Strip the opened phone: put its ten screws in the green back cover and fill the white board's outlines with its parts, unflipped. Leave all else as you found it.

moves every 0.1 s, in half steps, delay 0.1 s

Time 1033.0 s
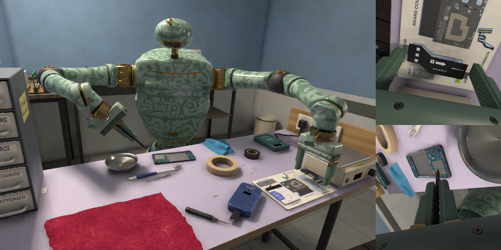C520 R456582434571570510431572491005e365539478 L604597407500600500456500590089e596532479

L505498506500500500500
hold
L500498500
hold
L500502500
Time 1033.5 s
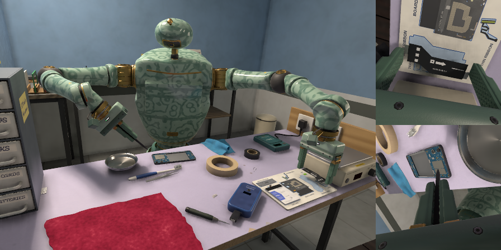C520 R456582434571570510431572491005e365539478 L606597408500600500456500590089e598532480

L499512501
L499524501500498500500
L500526500
L500520500500498500500
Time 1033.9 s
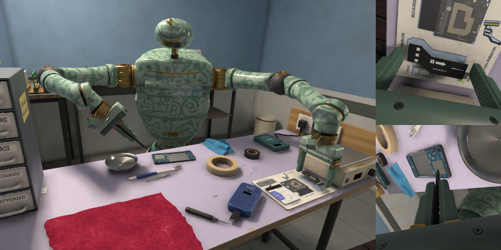C520 R456582434571570510431572491005e365539478 L606601408500600500455500590089e597533479

L500510500
hold
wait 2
L500502503
L500504503
